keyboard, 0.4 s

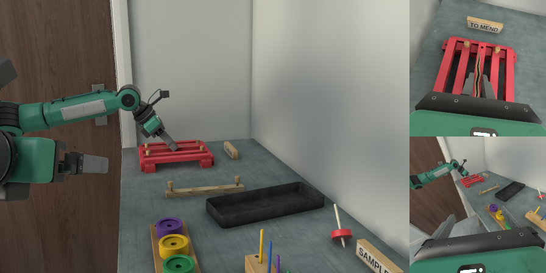R -201 165 484, 21 37 90, 98 -3 -22, 110. L -109 340 1158, 60 79 13, 20 1 -98, 19. Base. Camera 386, -1 26 97, 100 2 0

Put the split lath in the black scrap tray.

L> d10 r68 s15 x19
